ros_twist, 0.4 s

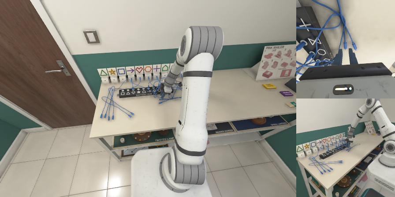R 555 -17 52, 1 25 -97, -100 2 0, 19. Base. Camera 1 143 687, 64 -6 -76, -9 -100 0

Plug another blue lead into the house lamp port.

twist: {linear: {x: 0.001, y: -0.001, z: -0.002}, angular: {x: 0.01, y: 0.01, z: 0.00}}
gripper: {position: 0.019}
cmd_vel: {linear: {x: 0.000, y: 0.000}, angular: {z: 0.000}}
